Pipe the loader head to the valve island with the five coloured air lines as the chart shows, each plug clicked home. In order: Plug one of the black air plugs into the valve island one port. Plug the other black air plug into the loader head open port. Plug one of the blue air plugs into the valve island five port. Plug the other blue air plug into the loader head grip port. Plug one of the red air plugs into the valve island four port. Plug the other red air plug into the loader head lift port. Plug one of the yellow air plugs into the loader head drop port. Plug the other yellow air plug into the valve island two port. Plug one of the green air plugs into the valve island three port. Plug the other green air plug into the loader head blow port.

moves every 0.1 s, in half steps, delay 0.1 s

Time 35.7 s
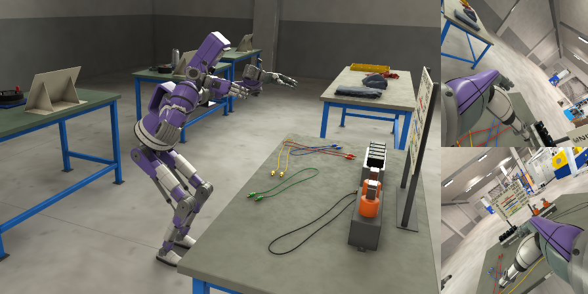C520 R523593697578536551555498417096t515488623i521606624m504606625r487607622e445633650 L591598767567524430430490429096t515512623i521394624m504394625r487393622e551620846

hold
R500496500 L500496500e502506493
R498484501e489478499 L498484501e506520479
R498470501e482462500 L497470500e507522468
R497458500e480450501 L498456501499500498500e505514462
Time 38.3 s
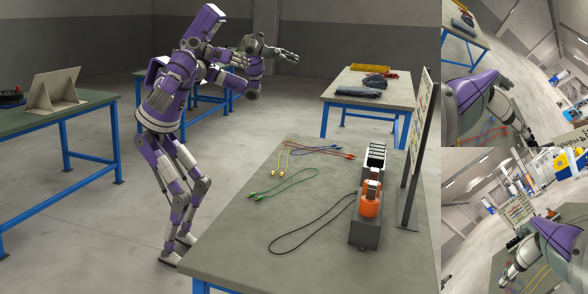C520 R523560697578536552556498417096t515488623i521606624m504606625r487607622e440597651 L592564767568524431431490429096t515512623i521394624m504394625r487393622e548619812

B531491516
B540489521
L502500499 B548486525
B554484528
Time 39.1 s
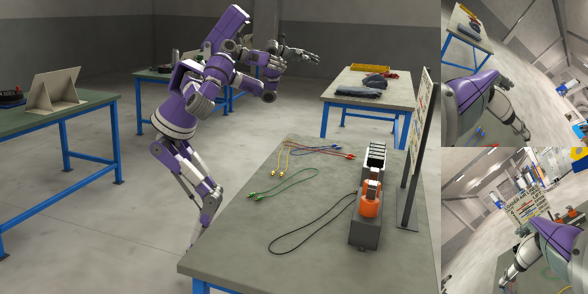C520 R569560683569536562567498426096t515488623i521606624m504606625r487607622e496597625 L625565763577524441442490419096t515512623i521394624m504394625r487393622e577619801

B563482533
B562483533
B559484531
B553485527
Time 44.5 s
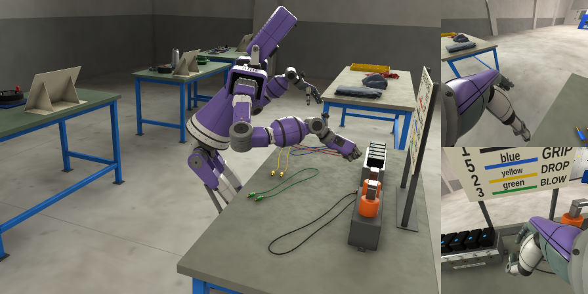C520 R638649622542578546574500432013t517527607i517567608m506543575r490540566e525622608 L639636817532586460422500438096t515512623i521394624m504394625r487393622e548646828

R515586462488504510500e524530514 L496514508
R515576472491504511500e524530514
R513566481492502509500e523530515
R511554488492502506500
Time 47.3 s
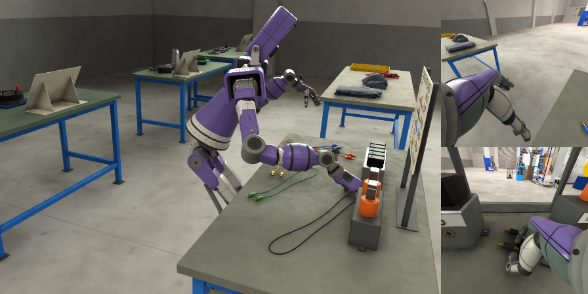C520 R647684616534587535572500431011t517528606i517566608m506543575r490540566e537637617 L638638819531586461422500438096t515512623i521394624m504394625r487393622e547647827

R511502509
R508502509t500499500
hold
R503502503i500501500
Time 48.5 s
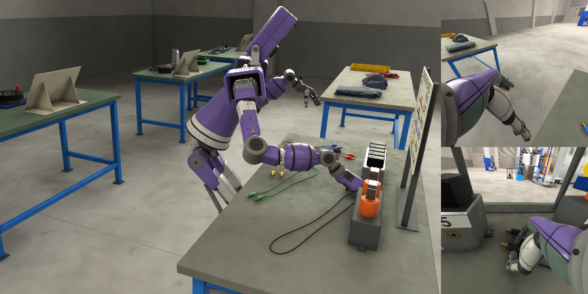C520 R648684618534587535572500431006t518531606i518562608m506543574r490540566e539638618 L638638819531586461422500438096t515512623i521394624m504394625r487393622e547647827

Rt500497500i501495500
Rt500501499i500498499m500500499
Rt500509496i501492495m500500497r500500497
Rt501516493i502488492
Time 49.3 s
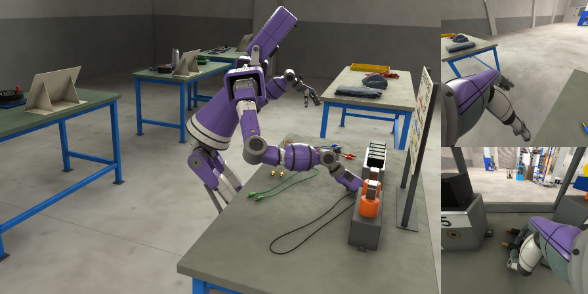C520 R648683618534587535572500431002t518534605i518559607m506543569r490540561e538638618 L638638818531586461422500438096t515512623i521394624m504394625r487393622e547647827

R500472497m500500497r500501497
R497464497t501506497m500500497
R495454497i502492496m500500497r500501498
R491448492500498500500
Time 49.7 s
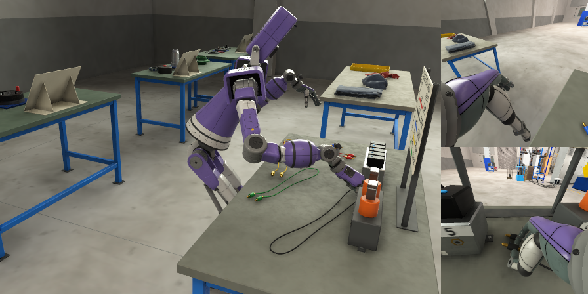C520 R648676617534587535572500431002t518534606i518559608m506544565r490541558e538634615 L638638818531586461422500438096t515512623i521394624m504394625r487393622e547647827

R489452491m500501498r500501498e490476485
R490456488e490480488
R491464489
R492470491
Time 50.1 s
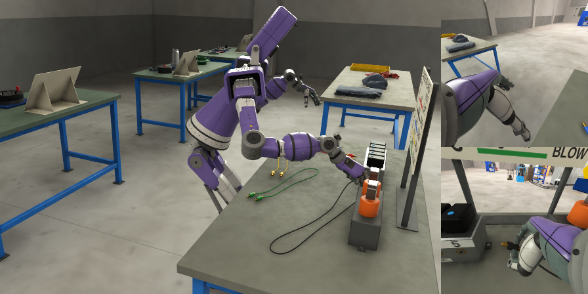C520 R646666615534587535573500431003t518534606i519559608m506544563r490542556e536630612 L638638819531586461422500438096t515512623i521394624m504394625r487393622e547647827

R495480494
hold
hold
hold
R501502526501510502500
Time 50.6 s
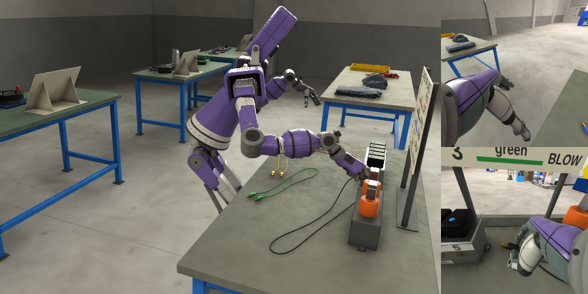C520 R645664614534587536573500431003t518534606i519559608m506544563r490542556e535628611 L638638818531586461422500438096t515512623i521394624m504394625r487393622e547647827

R500504552501520502500
R500502578501526502500t501507497i501491495m500501499r500501500
R499498592500528503500t501509496i501489494
R496494595500530503500t502511495i502488493e538556549
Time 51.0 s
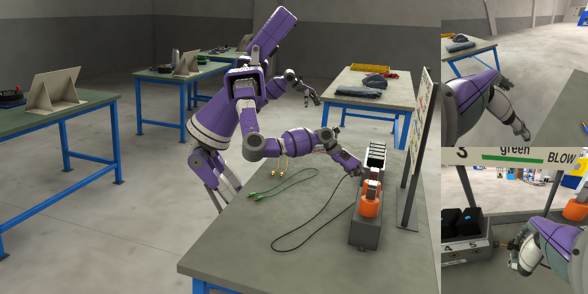C520 R645664629538587530559502419003t518534606i518559608m506545563r490543556e539636617 L638638819531586461422500438096t515512623i521394624m504394625r487393622e547647827

R494492596503530503500t502513494i503486492e546534537
R494492596504528502500t502515492i502484490e561478496
R495494588501526502500t502516492e576440476
R494498583503528503500e589444491
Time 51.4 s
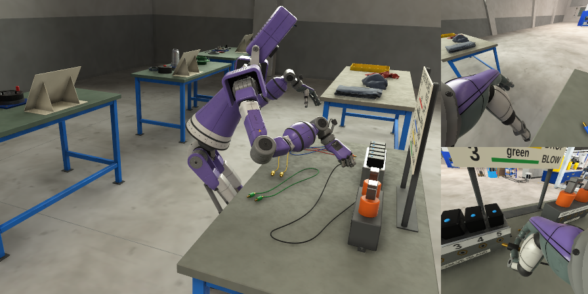C520 R643663649543587522541503409003t518534606i520558608m506545562r490543556e551635619 L638638818531586461422500438096t515512623i521394624m504394625r487393622e547647827

R498498588504532505500i502484490e600468523
R504500598504536505500t503516492e609490555
R512500599503538503500e608502579
R520506598503536503500e611478582
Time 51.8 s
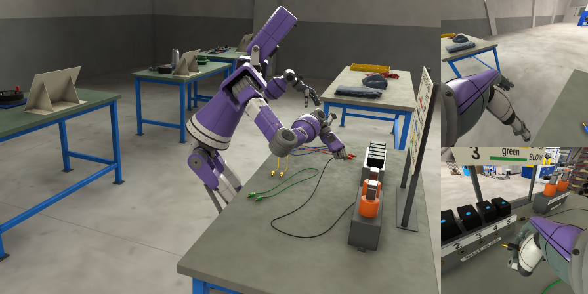C520 R644662668547588513516506401003t518534606i519558608m506545562r490543556e573631629 L638638819531586461422500438096t515512623i521394624m504394625r487393622e547647827

R529510591504536505500e618434576
R539512577503538503500e609420578
R547516565504538502500e582448588
R552518559504536502500e561470595
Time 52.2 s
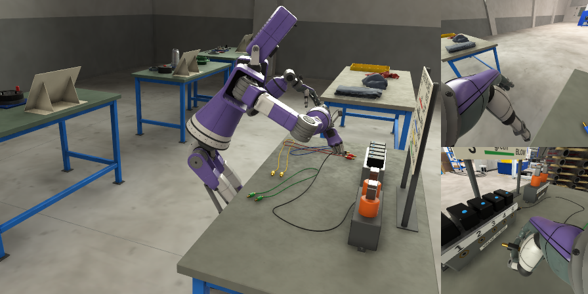C520 R652665685547588501488508401003t518534606i519558608m506545562r490543556e595619647 L638638819531586461422500438096t515512623i521394624m504394625r487393622e547647827

R555522548503530500500e547474591
R559526534503526500500e538472586
R554524518503522500500e525478570
R548522507503518500500e517484561
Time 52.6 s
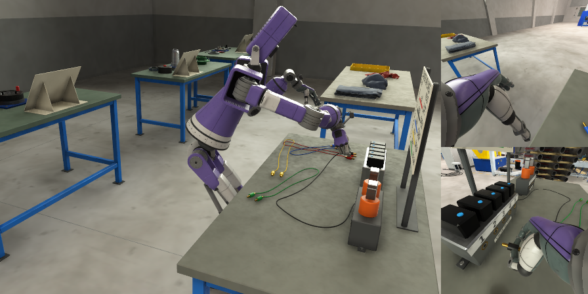C520 R664671693546588492467509406003t518534606i519558608m506545562r490543556e603613666 L638638819531586461422500438096t515512623i521394624m504394625r487393622e547647827

R537518500502510499500e510488544
R527512498502506499500e504492530
hold
R503502500t503513493i503486491
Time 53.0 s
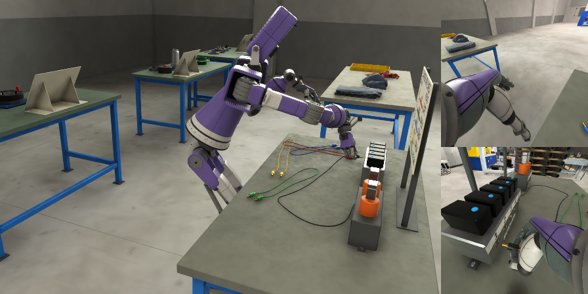C520 R669673693546588491461510408003t518534606i519558608m506545562r490543556e604612674 L638638819531586461422500438096t515512623i521394624m504394625r487393622e547647827

Rt503509496i502490494r500500499
Rt502506498i502493496
hold
Rt500506497
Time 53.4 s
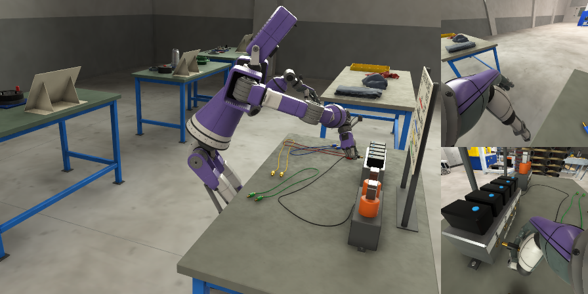C520 R669674693546588491462510408004t519533606i519559608m506545562r490543555e604612674 L638638819531586461422500438096t515512623i521394624m504394625r487393622e547647827

hold
hold
R502500499500494500500
R503498497500490500500
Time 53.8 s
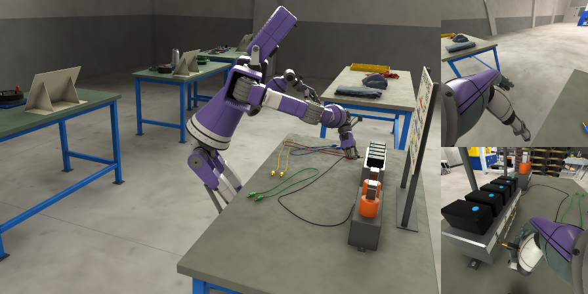C520 R670674693546588492463510408004t519533606i519559608m506545562r490543555e604612673 L638638819531586461422500438096t515512623i521394624m504394625r487393622e547647827

R506498495500492500500
R507500496
R507500496
R509500498
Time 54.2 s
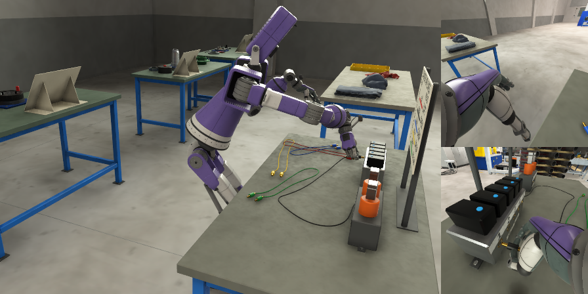C520 R671673692546588493467510406004t519533606i519559608m506545562r490543555e604611672 L638638819531586461422500438096t515512623i521394624m504394625r487393622e547647827

R507500496
R507500496
R506498498
R506498498
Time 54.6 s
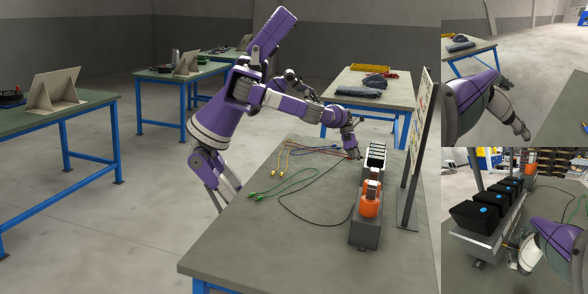C520 R672673691546588493466510406003t519534606i519559608m506545562r490543555e604611673 L638638818531586461422500438096t515512623i521394624m504394625r487393622e547647827

R506500498t501507497i500491495r500500501
Rt502509496i501489494
Rt502511495i502488493
Rt502512494i503486492
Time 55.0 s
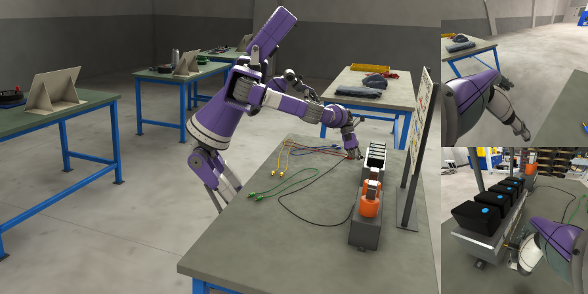C520 R673673691546588493467510406003t518534606i518559607m506545562r490543556e604611673 L638638819531586461422500438096t515512623i521394624m504394625r487393622e547647827

Rt502514493i503485491
Rt503516492i504484490
hold
hold
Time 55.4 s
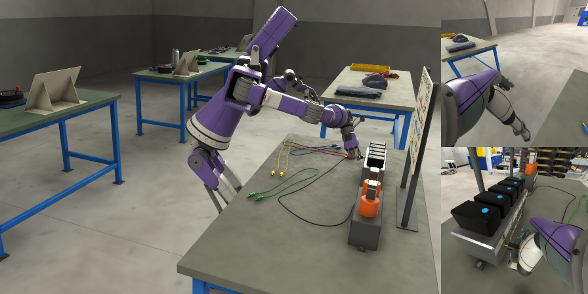C520 R673673691546588493466510406003t519534605i518558607m506545562r490543556e604611673 L638638819531586461422500438096t515512623i521394624m504394625r487393622e547647827

hold
R506500498500502500500
R510500497500504500500
R515500496501506502500
R515498496501508502500
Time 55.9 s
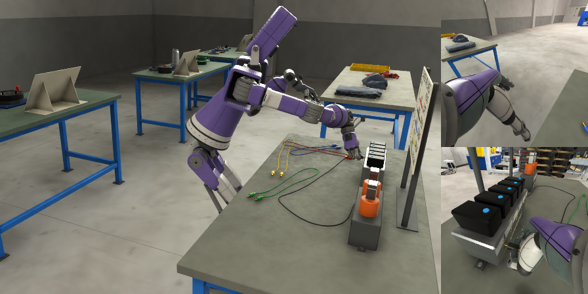C520 R674673691546588492465510407003t519534605i518558607m506545562r490543556e605611676 L638638819531586461422500438096t515512623i521394624m504394625r487393622e547647827

R516498494500508500500
R518498493500508500500
R519498492
R518498490t502515492
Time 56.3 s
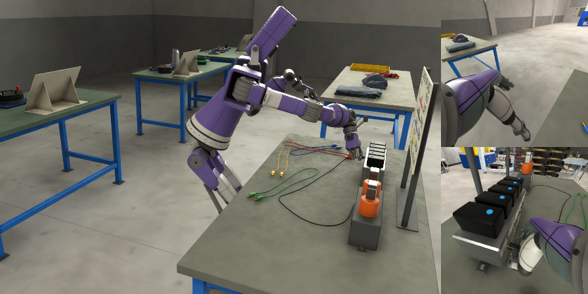C520 R675673691545589490459511409002t517535605i518559607m506545562r490543556e605611680 L638638819531586461422500438096t515512623i521394624m504394625r487393622e547647827

R516498492
hold
R506498498499498498500
R500498500499496498500
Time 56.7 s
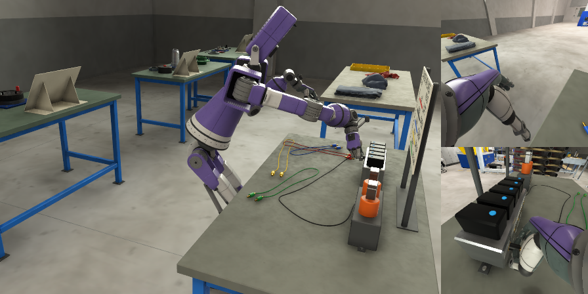C520 R676673690545589490459511409002t516535605i518559607m506545562r490543556e605611680 L638638819531586461422500438096t515512623i521394624m504394625r487393622e547647827

R497498500500494500500
R496498501500494500500
R494498502500496500500
hold
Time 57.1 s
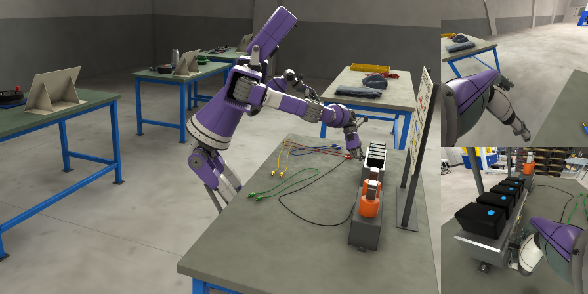C520 R675673691546588491463510408002t517535605i518559608m506545562r490543556e605611677 L638638818531586461422500438096t515512623i521394624m504394625r487393622e547647827

hold
hold
R497500503500498500500
hold
hold
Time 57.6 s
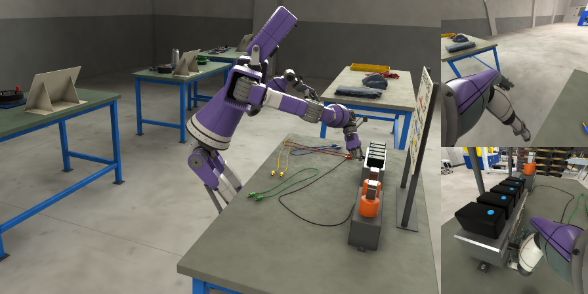C520 R675673691546588492464510407002t518534605i518559608m506545562r490543556e605611676 L638638818531586461422500438096t515512623i521394624m504394625r487393622e547647827

R496498501t501508496i502491496
R496496501t499500500i500499500
R498486501t500499500i500501500
R497474500t500498500i500501499
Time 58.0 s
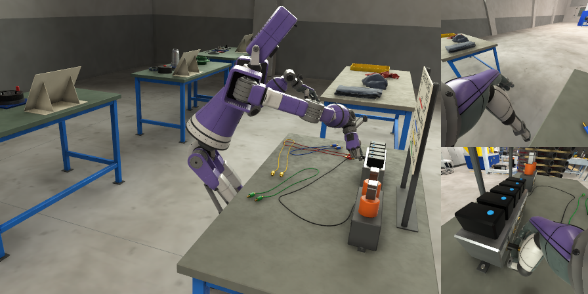C520 R675672691546588492464510407005t518533606i518561609m506545562r490543556e605610676 L638638818531586461422500438096t515512623i521394624m504394625r487393622e547647827

R485460497500496500500t500497501i500501499
R468454490500488500500t500496500i500504499m500499502r500499501
R450456471497478500500t500498500i499504500m500498506r500499505
R433464454497470500500t500499500m500498507r500497506e478450380
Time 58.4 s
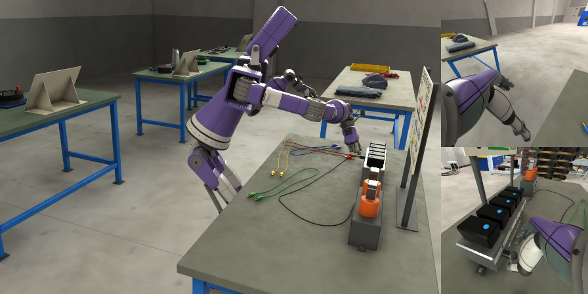C520 R669663688547588496472510404009t518530606i518564607m506544565r490542558e604606662 L638638819531586460422500438096t515512623i521394624m504394625r487393622e547647827

R426474434496466501500m500499507r500498507e466438375
R428484417496464501500m500500505r500499505e446448370
R439492408497462503500m500501504
R445498400497462503500m500500502 L500500500501500502500
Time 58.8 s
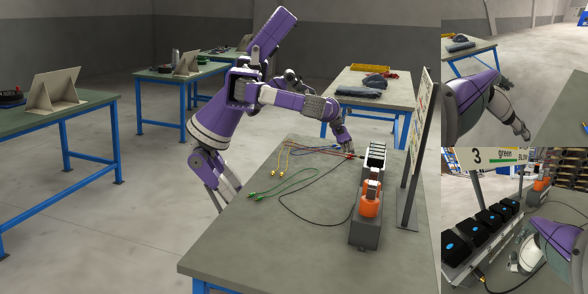C520 R655659672548588506500507400009t518530606i517565608m506543573r490540565e594595635 L638638819531586460422500438096t515512623i521394624m504394625r487393622e547647827

R457500398497464500500r500500501
R464504395497464500500m500500501
R475508396497466500500
R483514392499466498500
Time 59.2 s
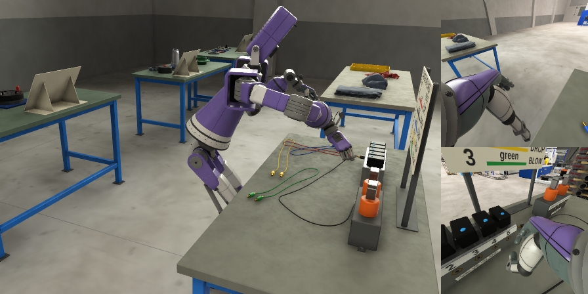C520 R647660650545588517526505404009t518529606i517565608m506543574r490540566e572592613 L638638819531587461421500438096t515512623i521394624m504394625r487393622e547647828

R491516390497464497500
R497518390497464497500
R504524390497466497500
R512528393497466497500
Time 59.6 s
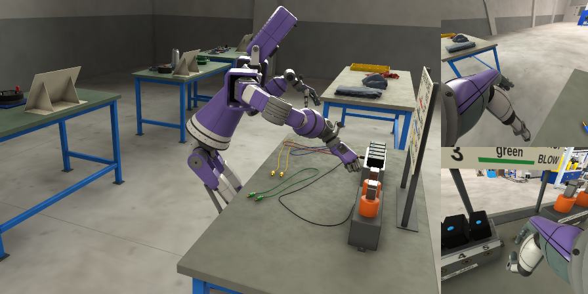C520 R647664627541587527551503414010t518529606i517565608m506543574r490540566e552593604 L638638819531587461421500438096t515512623i521394624m504394625r487393622e547647828

R517532405500468497500
R519532416500470497500
R519532435500476497500
R520532452499480498500
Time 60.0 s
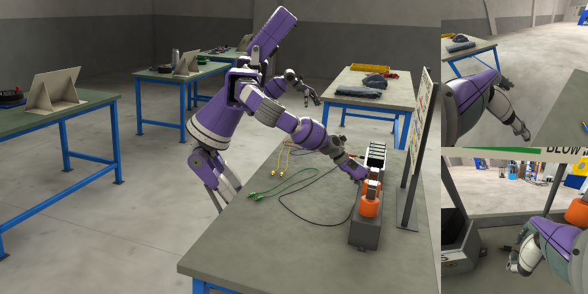C520 R650671609535587535569502427010t518529606i517565608m506543574r490540566e550594603 L638638819531587461422500438096t515512623i521394624m504394625r487393622e547647828

R517530467497484497500
R513526481499488496500
R506516492
R503506497500498500500
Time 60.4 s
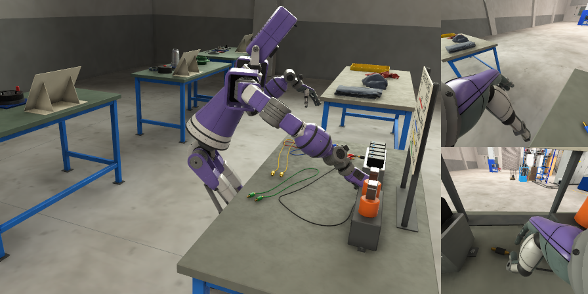C520 R653676605533586538575500434010t518529606i517565608m506543574r490540566e555595605 L638638819531587461422500438096t515512623i521394624m504394625r487393622e547647828

R500500500
hold
hold
hold
R509506511t500498500i500501500
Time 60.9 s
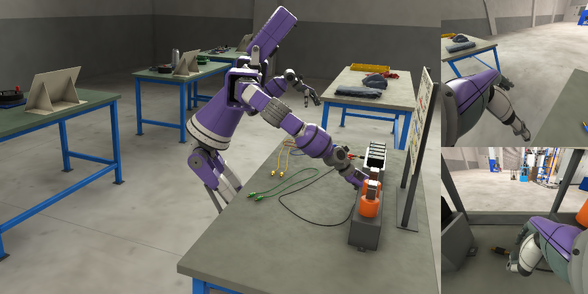C520 R653676605533586538575500434010t518529606i517565608m506543574r490540566e555595605 L638638819531587461422500438096t515512623i521394624m504394625r487393622e547647828

R518514519498498501500
R521518522i500501500
R519520520
R513520515
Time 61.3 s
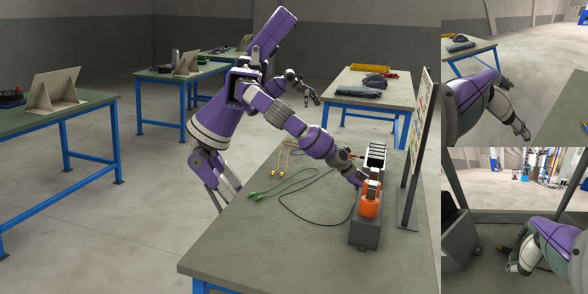C520 R656680609532587538576500435012t518528606i517566608m506543574r490540566e559598607 L638638819531587461422500438096t515512623i521394624m504394625r487393622e547647828

R510522512
R506520508
R503516503
R501508502
